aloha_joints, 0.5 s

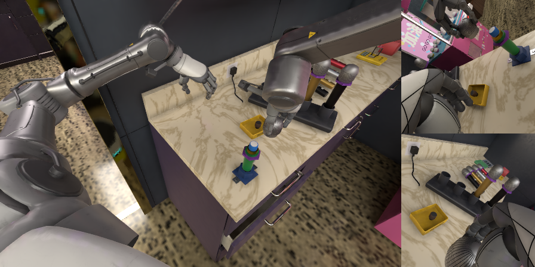R joints 124 21 -116 92 -95 54 -72, 592 80 229, 1 1 -100, 99 -14 1, 46, tips 14 20 134, 25 82 135, 7 82 136, -11 75 131. L joints 29 70 -16 116 87 -67 -37, 615 360 225, 30 8 -95, -32 95 -2, 60, tips 12 -13 134, 25 -89 135, 6 -89 135, -11 -89 131. Torso joints 841. Base. Camera 124 45 640, 58 36 -73, 52 -85 0
[0.511, 1.214, -0.283, 2.020, 1.513, -1.169, -0.646, 0.58, 0.012, -0.013, 0.134, 0.025, -0.089, 0.135, 0.006, -0.089, 0.135, -0.011, -0.089, 0.131, 2.165, 0.363, -2.031, 1.607, -1.662, 0.949, -1.255, 0.44, 0.014, 0.020, 0.134, 0.025, 0.082, 0.135, 0.007, 0.082, 0.136, -0.011, 0.075, 0.131, 0.841, 0.000, 0.000, 0.000]

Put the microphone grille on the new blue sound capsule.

[0.515, 1.212, -0.288, 2.024, 1.505, -1.170, -0.639, 0.58, 0.013, -0.012, 0.134, 0.024, -0.089, 0.135, 0.006, -0.088, 0.135, -0.011, -0.090, 0.131, 2.184, 0.192, -2.025, 1.584, -1.562, 1.089, -0.978, 0.30, 0.016, 0.054, 0.124, 0.023, 0.061, 0.130, 0.006, 0.069, 0.132, -0.012, 0.075, 0.131, 0.841, 0.000, 0.000, 0.000]
